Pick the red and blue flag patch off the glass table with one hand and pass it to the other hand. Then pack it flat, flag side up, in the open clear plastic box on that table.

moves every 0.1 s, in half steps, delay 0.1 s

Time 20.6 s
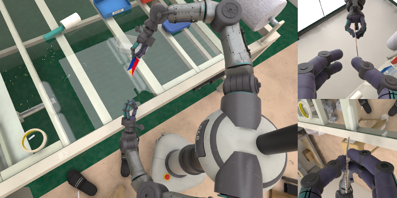C567 R496646359455575452572562531000t500495596i508505597m492504597e570609375 L495665316503444583560567544012t500512596i508488596m492489596e517663237

R498514575514536497500 Lt500512500i500487500m500488500
R496520573514536497500 L500500500t500512500i500487500m500488500
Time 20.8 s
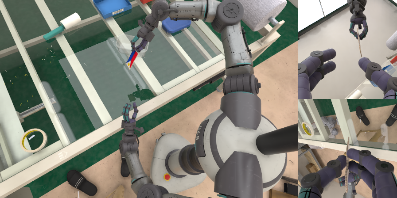C567 R496648370450579465577560522000t500495596i508505597m492504597e572609376 L495665314503444583560567544030t500521596i508479596m492480597e517663235

R496522573517536497500 Lt500512500i500488500m500488500
R495524572517534497500 Lt500512500i500488500m500488500
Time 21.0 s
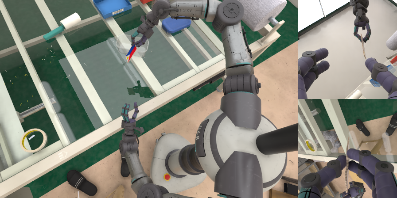C567 R495650378446581476580558515000t500495596i508505597m492504597e572609376 L495665314503444583560567544045t500528596i508472597m492473597e517663236

R495524572516534496500 L500498500i500493500
R495528572516536496500i500494498m500492496
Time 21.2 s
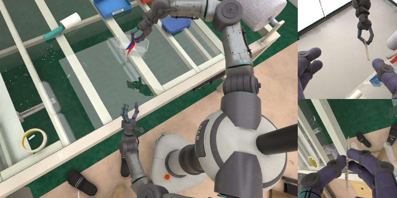C567 R494652384445582485582556510000t500495596i508505597m492504597e572609376 L495665314503444583560567544055t500533596i508467597m492468597e517663236

R495532569514536497500
R494534568514534497500
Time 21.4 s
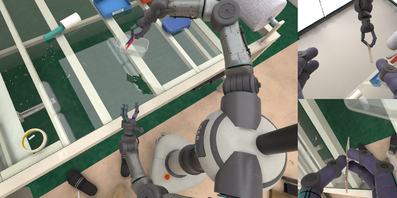C567 R494656392445584497584555502000t500495596i508505597m492504597e570609375 L495665314503444583560567544060t500536596i508465597m492465597e517663236

R495536566516534496500
R495540564517536497500
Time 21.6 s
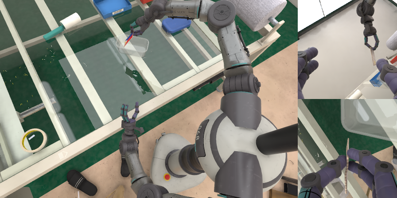C567 R493661401447584511584554493000t500495596i508505597m492504597e565610374 L495665314503444583560567544060t500536596i508465597m492465597e517663235

R495532549513528499500
R498514524
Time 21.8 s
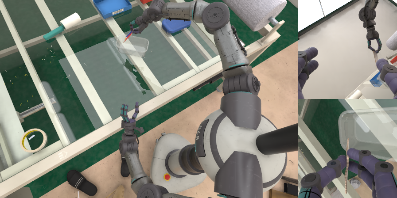C567 R492664407449584521583554486000t500495596i508505597m492504597e561611373 L495665314503444583560567544060t500536596i508465597m492465597e517663235

R500502506
hold
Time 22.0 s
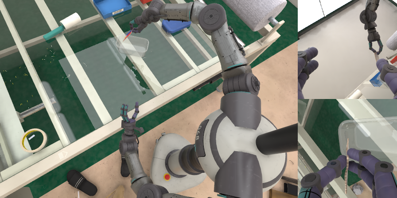C567 R492665408450583522583554485000t500495596i508505597m492504597e561611373 L495665314503444583560567544060t500536596i508465597m492465597e517663235

hold
R497522500503502500500
R494544500504504499500
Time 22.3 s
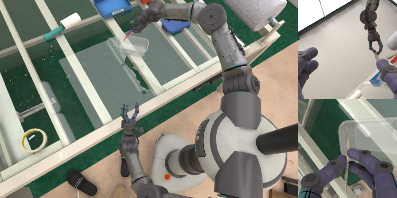C567 R492665408450583522583554485000t500495596i508505597m492504597e561612373 L495665314503444583560567544060t500536596i508465597m492465597e517663235

R492554500504504499500
R490554498504504499500
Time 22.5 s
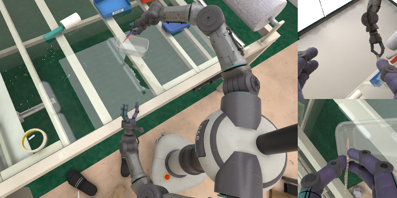C567 R492669408450583524583554485000t500495596i508505597m492504597e559613373 L495665314503444583560567544060t500536596i508465597m492465597e517663235

R493556501
R494554503
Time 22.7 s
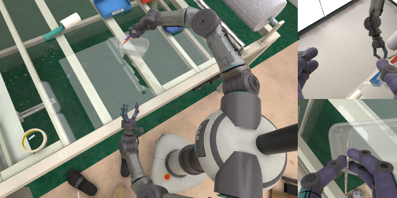C567 R491675408451583526583554485000t500495596i508505597m492504597e556616372 L495665314503444583560567544060t500536596i508465597m492465597e517663235

R499542501
R501530499
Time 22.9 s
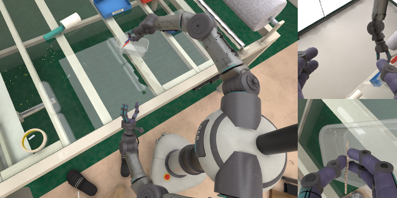C567 R490681408451583527583554484000t500495596i508505597m492504597e554620372 L495665314503444583560567544060t500536596i508465597m492465597e517663235

R513526496499500493500
R524528496497500483500
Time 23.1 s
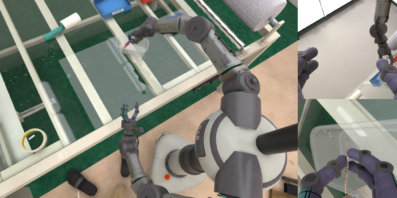C567 R490685408451583527583554484000t500495596i508505597m492504597e553623371 L495665314503444583560567544060t500536596i508465597m492465597e517663235

R526532495496500479500
R520534495495500477500
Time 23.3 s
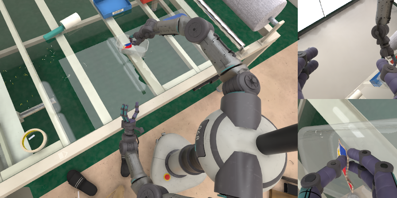C567 R493688408456586526586549484000t500495596i508505597m492504597e553623371 L495665314503444583560567544060t500536596i508465597m492465597e517663235

R513532499496500479500t500508496i500493497
R507528499496500482500
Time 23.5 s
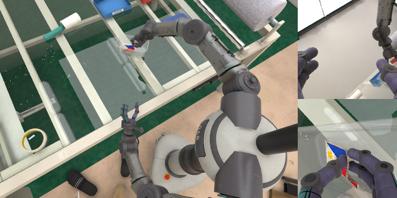C567 R495692407464590524590541483000t500495596i508505597m492504597e551626370 L495665314503444583560567544060t500536596i508465597m492465597e517663235

R504516499497500489500
hold
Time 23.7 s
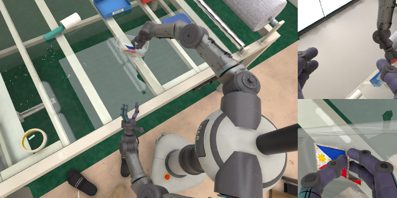C567 R496695407470593523592534483000t500495596i508505597m492504597e549629369 L495665314503444583560567544060t500536596i508465597m492465597e517663235

hold
hold
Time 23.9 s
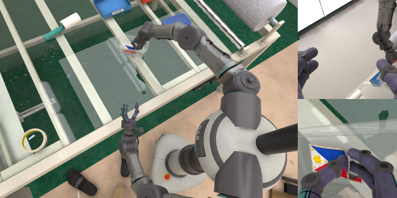C567 R496696407472593523593533483000t500495596i508505597m492504597e548630368 L495665314503444583560567544060t500536596i508465597m492465597e517663235

R500500500
R501500499t500504498i500496498m500496498
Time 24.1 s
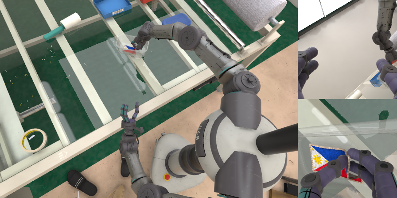C567 R496696407472593523593533483000t500495596i508505597m492504597e548630368 L495665314503444583560567544060t500536596i508465597m492465597e517663236

R504500499t500499500i500499500m500499500
R507498499i500501500m500501500
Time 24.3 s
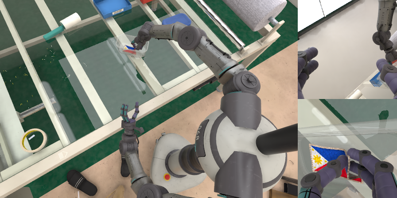C567 R496696407472593523593533483000t500495596i508506597m492504597e548630368 L495665314503444583560567544060t500536596i508465597m492465597e517663235

R507500499
Rt500499500i500501500m500501500
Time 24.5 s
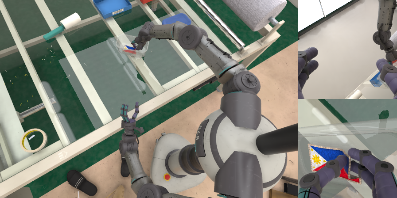C567 R497696407471593523593533483000t500494596i508506598m492505597e549629369 L495665314503444583560567544060t500536596i508465597m492465597e517663235

R503498500i500501500m500501500
R500490500t500495500i500505499m500505499
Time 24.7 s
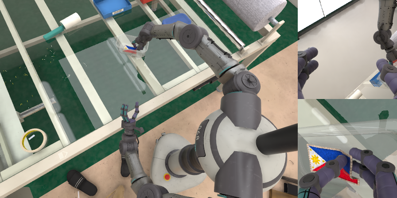C567 R497696407472593523593533483002t500494596i508508598m492506597e549629369 L495665314503444583560567544060t500536596i508465597m492465597e517663235

R500478500t500490500i500508499m500508500
R500456497t500488499i500509499m500511499
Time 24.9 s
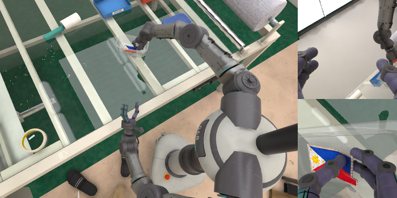C567 R497695407471593523593533483004t500492596i508509598m492507597e550628369 L495665314503444583560567544060t500536596i508465597m492465597e517663235

R500426494t500489500i500510500m500512500
R504404493t500490500i500511500m500512500e523426506
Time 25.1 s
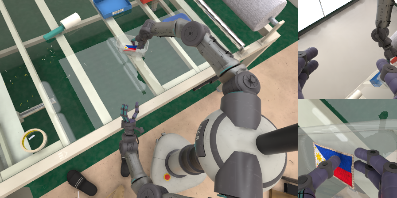C567 R497691407472593523593533483017t500485596i508514597m492513597e551625370 L495665314503444583560567544060t500536596i508465597m492465597e517663235

R510394490t500490500i500512500m500512500
R516398487t500489500i500512500m500512500
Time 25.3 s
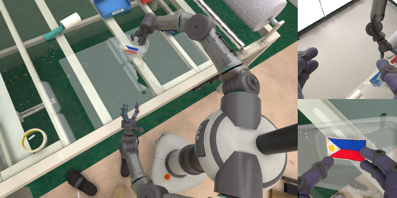C567 R497681406471593523593533483029t500479596i508520597m492520597e553617371 L495665314503444583560567544060t500536596i508465597m492465597e517663236

R516412487t500488500i500512500m500512500
R510438490
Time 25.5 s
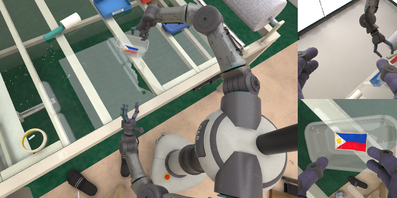C567 R499670405471593523593533483043t500473596i508527597m492526597e557609371 L495665314503444583560567544060t500536596i508465597m492465597e517663236

R504472496
R501492499
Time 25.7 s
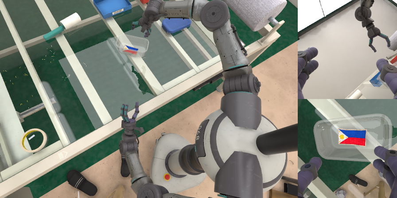C567 R500663404471593523593533483056t500466596i508534597m492533597e560605371 L495665314503444583560567544060t500536596i508465597m492465597e517663236

hold
R500500500
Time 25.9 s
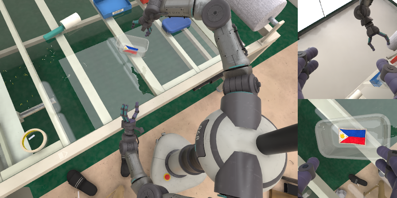C567 R500662404472593523593533483059t500464596i508535597m492534597e561605371 L495665314503444583560567544060t500536596i508465597m492465597e517663236

hold
hold
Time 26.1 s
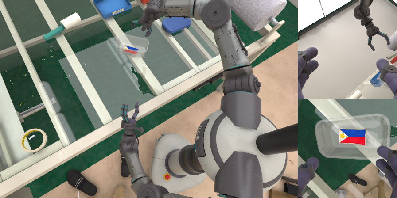C567 R500662404472593523593533483059t500464596i508535597m492535597e561605371 L495665314503444583560567544060t500536596i508465597m492465597e517663236

hold
hold
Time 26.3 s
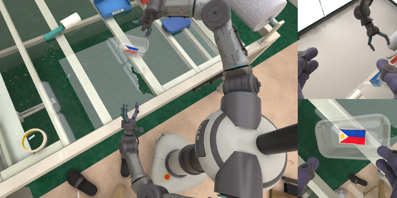C567 R500662404472593523593533483059t500464596i508535597m492535597e561605371 L495665314503444583560567544060t500536596i508465597m492465597e517663236

hold
hold
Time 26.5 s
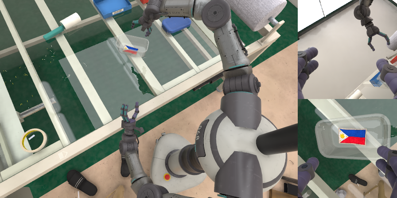C567 R500662404472593523593533483059t500464596i508535597m492535597e561605371 L495665314503444583560567544060t500536596i508465597m492465597e517663236

done
